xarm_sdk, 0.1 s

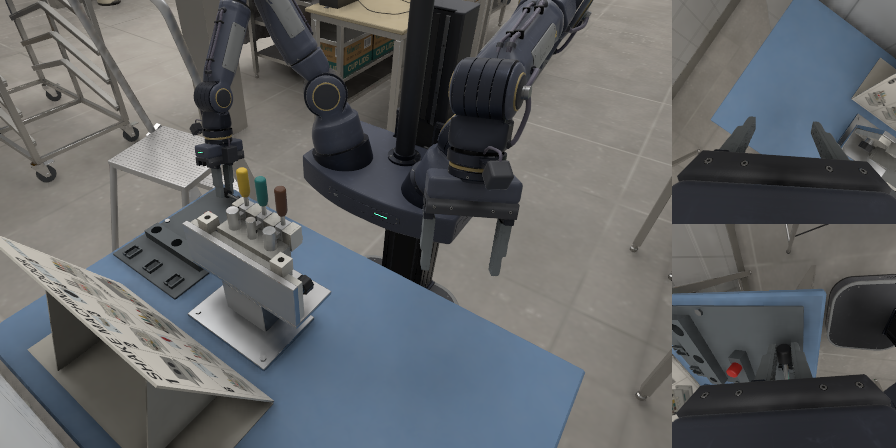R 378 -270 25, 25 23 -94, -97 0 -26, 20. L 496 366 267, 29 17 -94, 50 -86 0, 80. Base. Camera 942 491 710, -60 -45 -66, -60 80 0
right.set_servo_cartesian([378.1, -269.9, 25.4, -164.5, 12.6, -86.4])
right.set_gripper_position(152)
left.set_servo_cartesian([496.1, 366.4, 266.7, -179.9, -19.8, 30.2])
left.set_gripper_position(617)
base.move(0.0, 0.0, 0.0)

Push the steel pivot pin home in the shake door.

right.set_servo_cartesian([380.8, -269.7, 43.1, -164.4, 12.6, -86.4])
right.set_gripper_position(0)
left.set_servo_cartesian([496.1, 366.3, 266.8, -179.9, -19.8, 30.2])
base.move(0.1, -0.2, 0.0)
